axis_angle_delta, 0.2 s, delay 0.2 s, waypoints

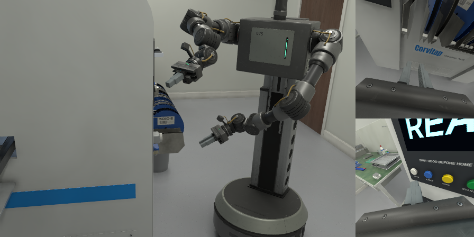R 835 -106 1102, 93 -15 -34, -16 -99 1, 0. L 453 -175 715, 62 -62 -48, -71 -71 0, 20. Camera 1847 614 1416, -78 -53 -34, -57 82 3

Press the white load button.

right position: 4.7 1.0 -1.3; rotation: -0.12 -0.94 -0.31 8.0
left position: 0.0 0.0 0.1; rotation: -0.84 -0.14 -0.53 0.2
